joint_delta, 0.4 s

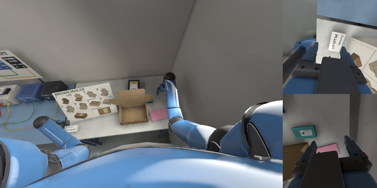R joints 5 17 88 0 -101 -5, 551 -257 143, 7 0 -100, 0 -100 0, 94. L joints 52 11 85 0 -96 37, 340 554 79, 0 0 -100, 100 -2 0, 75. Torso joints 830. Base. Camera 98 -8 901, 52 -6 -85, -12 -99 0

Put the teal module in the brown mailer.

R497508487522515399500 L468529457500514527494
